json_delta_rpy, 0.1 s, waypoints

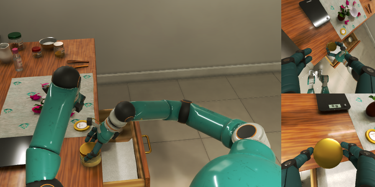R 625 9 184, 53 30 -79, 59 -80 10, 72, tips 0 -46 146, 12 40 146, -12 44 147. L 572 122 416, 38 -27 -89, 7 -95 32, 86, tips 0 52 145, 12 -51 147, -12 -51 147. Camera -169 711 1118, 51 -66 -55, -79 -61 -1

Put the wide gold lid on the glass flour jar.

{"right": {"position": {"x": -5.7, "y": -6.9, "z": 11.9}, "rotation": {"roll": 0.2, "pitch": 0.1, "yaw": -0.2}, "grip": 0.76, "thumb": {"thumb_x": 0.0, "thumb_y": -11.1, "thumb_z": 0.0}, "index": {"index_x": 0.0, "index_y": 17.2, "index_z": 0.0}, "middle": {"middle_x": 0.0, "middle_y": 12.2, "middle_z": 0.0}}, "left": {"position": {"x": 8.4, "y": -17.9, "z": -18.1}, "rotation": {"roll": 0.6, "pitch": 4.9, "yaw": 6.4}, "thumb": {"thumb_x": 0.0, "thumb_y": -0.3, "thumb_z": 0.9}, "index": {"index_x": 0.0, "index_y": -0.3, "index_z": 0.0}, "middle": {"middle_x": 0.0, "middle_y": -0.4, "middle_z": 0.0}}}
